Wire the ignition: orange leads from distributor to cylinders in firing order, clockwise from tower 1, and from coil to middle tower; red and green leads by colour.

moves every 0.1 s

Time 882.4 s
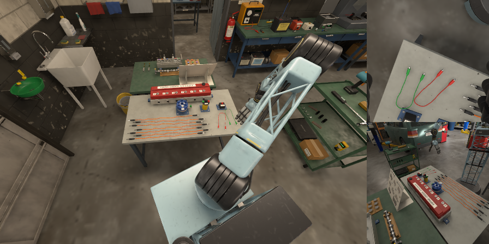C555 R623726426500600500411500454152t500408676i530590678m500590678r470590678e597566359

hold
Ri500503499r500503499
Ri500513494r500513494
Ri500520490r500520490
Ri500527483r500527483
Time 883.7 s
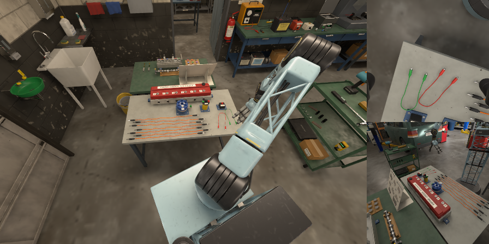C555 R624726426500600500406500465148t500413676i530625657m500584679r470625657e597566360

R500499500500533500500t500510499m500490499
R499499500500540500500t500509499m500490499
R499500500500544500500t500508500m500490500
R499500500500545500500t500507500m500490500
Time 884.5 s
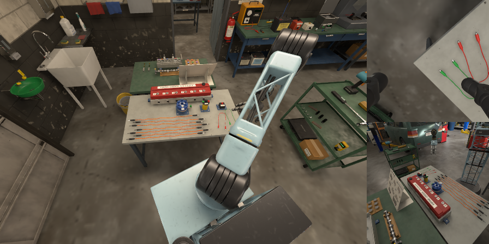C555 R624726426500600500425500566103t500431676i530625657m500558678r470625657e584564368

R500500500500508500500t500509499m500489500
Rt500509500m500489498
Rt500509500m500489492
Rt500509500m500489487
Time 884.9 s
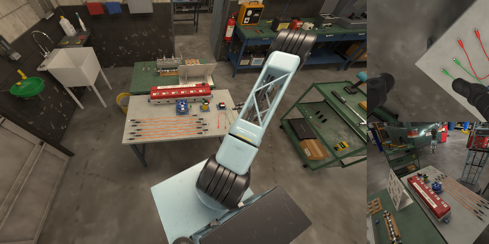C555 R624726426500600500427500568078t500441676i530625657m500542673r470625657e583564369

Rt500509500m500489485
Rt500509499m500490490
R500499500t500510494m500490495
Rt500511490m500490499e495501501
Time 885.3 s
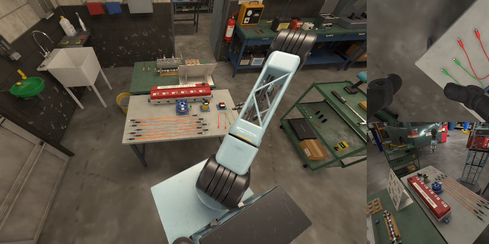C555 R624726426500600500427500568053t500453673i530625657m500529660r470625657e583564369

Rt500511486m500494500
Rt500510487m500495500e496503498
Rt500510492m500495500e497503496
Rt500508496e497505495
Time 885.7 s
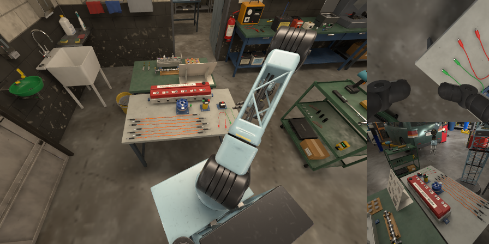C555 R624722426500600501427500568032t500467658i530625657m500522660r470625657e582562369

Rt500506500e496504494
R499499499t500505501e496505494
Rt500506501e495506494
R500498500t500505500e495506493
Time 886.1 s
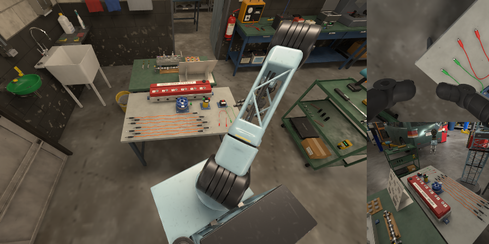C555 R623715426500600501427500568024t500473658i530625657m500521660r470625657e580557366

Rt500501499m500498499e495508493
Rt500503498i500496504m500493497r500496504e495509492
Rt500502500i500501500m500501500r500501500e494509492
Re494510492
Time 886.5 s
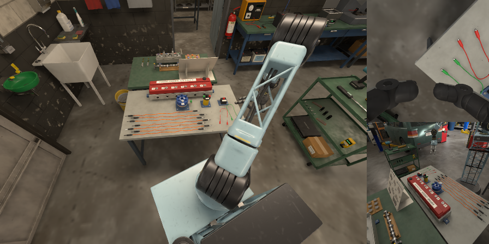C555 R623707426500600501427500568019t500476658i530624658m500518659r470624658e578551363

Ri500501499r500501499e494510492
Re495511492
Ri500501499r500501499e495511492
Re495511492
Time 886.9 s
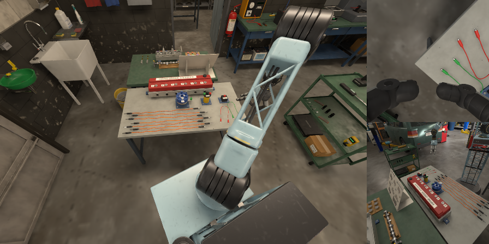C555 R624697426500600501427500568021t500476658i530623658m500521660r470623658e576546359

Re494511492
Re494511492
Re495512492
R500500500e495512492
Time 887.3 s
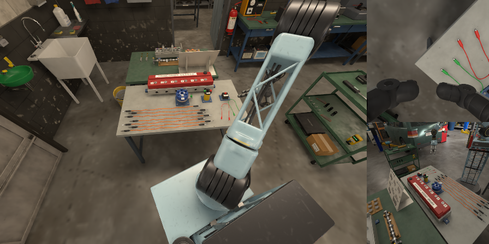C555 R624688426500600501427500568021t500477658i530623658m500521660r470623658e573541356

Re495513492
Re494513492
Re494513492
Re495513493
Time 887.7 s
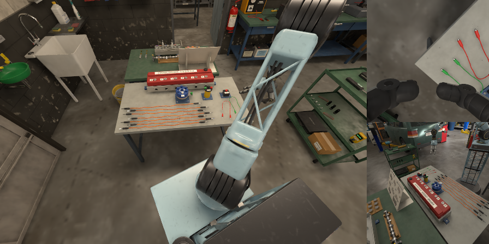C555 R624679426500600500427500568021t500477658i530623658m500521660r470623658e571537353

Re496511494
Re497509495
R500501500e497508497
Re498507497
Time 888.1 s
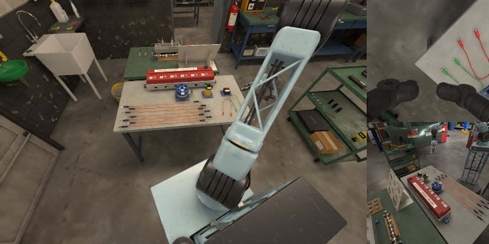C555 R624673426500600500427500568021t500477658i530623658m500521660r470623658e569535350

hold
Re499504498
hold
hold
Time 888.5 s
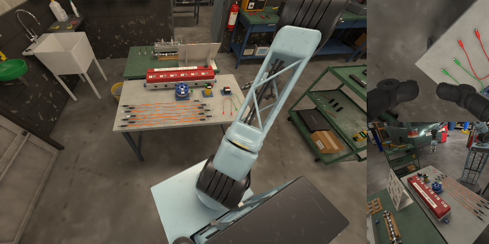C555 R624671426500600500427500568021t500477658i530623658m500521660r470623658e569534349

hold
hold
hold
B502500504
B507500513
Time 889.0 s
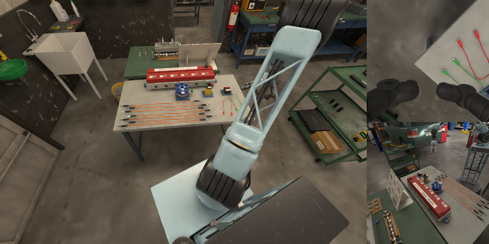C555 R624671426500600500427500568021t500477658i530623658m500521660r470623658e569534349

B514500527
R497501502 B521501541
B527501553
R497500501 B532502563
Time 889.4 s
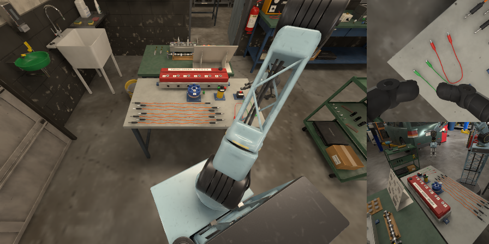C555 R623672426500600501427500568021t500477658i530623658m500521660r470623658e571534347

B536502570
R498500501 B538503575
B539503576
R499500500 B539503576
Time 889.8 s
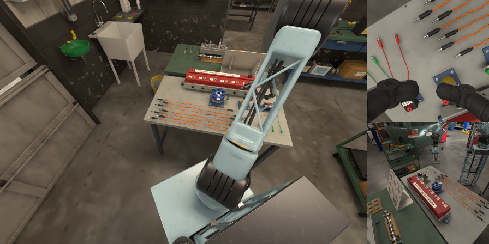C555 R623672426500600500427500568021t500477658i530623658m500521660r470623658e572534347

B538503571
B534502565
B529502556
B524501546
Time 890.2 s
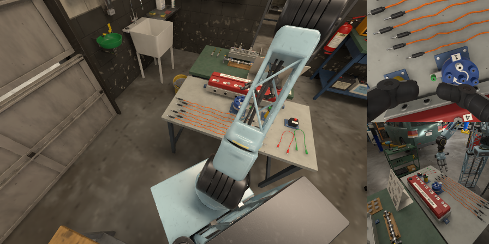C555 R623672426500600500427500568021t500477658i530623658m500521660r470623658e571534348

R501499498 B518501534
R502500499 B510501519
B504500506
R503499497 B501500492
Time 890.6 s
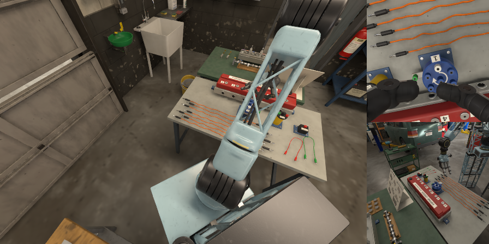C555 R623672426500600500427500568021t500477658i530623658m500521660r470623658e568535350

B502500480
R500500500 B503500468
R501501500 B504500457
B505500447
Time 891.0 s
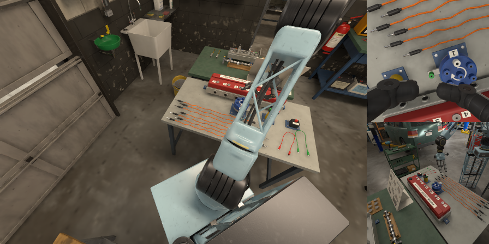C555 R624672426500600500427500568021t500477658i530623658m500521660r470623658e567534350

R502500499 B506500438
R501499499 B507500430
B508500424
B508500421
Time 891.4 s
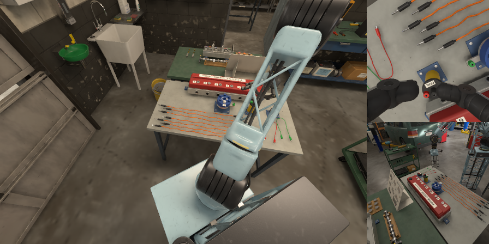C555 R624672426500600500427500568021t500477658i530623658m500521660r470623658e567534350

B508500419
B508500419
R501500499 B509500420
B508500423
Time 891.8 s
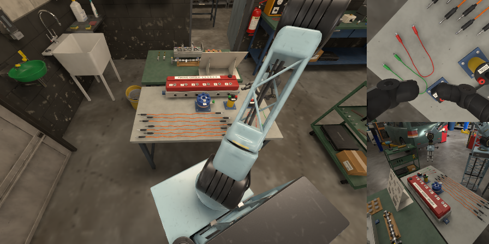C555 R624672426500600500427500568021t500477658i530623658m500521660r470623658e567534350

B508500428
R499500500 B507500435
B506500444
B505500454
